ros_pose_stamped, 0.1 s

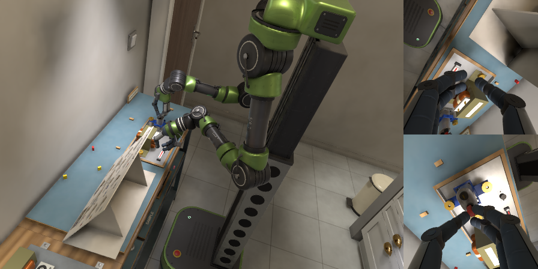R 455 -137 132, -1 4 -100, -93 36 2, 1, tips 0 -10 146, 12 11 147, -12 6 147. L 360 98 142, 34 0 -94, 80 53 29, 13, tips 0 15 146, 12 -15 147, -12 -14 147. Base. Camera 132 1035 1021, 6 -78 -62, -95 -24 21
right_pose: {position: {x: 0.4545, y: -0.1367, z: 0.1315}, orientation: {x: -0.564, y: 0.826, z: 0.018, w: 0.007}}
right_gripper: {position: 0.0007}
right_thumb: {thumb_x: 0.0000, thumb_y: -0.0095, thumb_z: 0.1458}
right_index: {index_x: 0.0115, index_y: 0.0109, index_z: 0.1468}
right_middle: {middle_x: -0.0115, middle_y: 0.0056, middle_z: 0.1465}
left_pose: {position: {x: 0.3600, y: 0.0976, z: 0.1424}, orientation: {x: 0.479, y: 0.861, z: 0.084, w: 0.150}}
left_gripper: {position: 0.0129}
left_thumb: {thumb_x: 0.0000, thumb_y: 0.0155, thumb_z: 0.1456}
left_index: {index_x: 0.0115, index_y: -0.0147, index_z: 0.1466}
left_middle: {middle_x: -0.0115, middle_y: -0.0142, middle_z: 0.1466}
base: {forward: 0.0000, left: 0.0000, turn_left: 0.000}

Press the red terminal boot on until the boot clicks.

right_pose: {position: {x: 0.4546, y: -0.1368, z: 0.1313}, orientation: {x: -0.564, y: 0.826, z: 0.018, w: 0.007}}
right_gripper: {position: 0.0000}
right_thumb: {thumb_x: 0.0000, thumb_y: -0.0066, thumb_z: 0.1448}
right_index: {index_x: 0.0115, index_y: 0.0069, index_z: 0.1458}
right_middle: {middle_x: -0.0115, middle_y: 0.0056, middle_z: 0.1455}
left_pose: {position: {x: 0.3601, y: 0.0978, z: 0.1424}, orientation: {x: 0.479, y: 0.861, z: 0.084, w: 0.151}}
left_gripper: {position: 0.0131}
left_thumb: {thumb_x: 0.0000, thumb_y: 0.0157, thumb_z: 0.1457}
left_index: {index_x: 0.0115, index_y: -0.0148, index_z: 0.1469}
left_middle: {middle_x: -0.0115, middle_y: -0.0142, middle_z: 0.1469}
base: {forward: -0.0001, left: 0.0000, turn_left: 0.000}
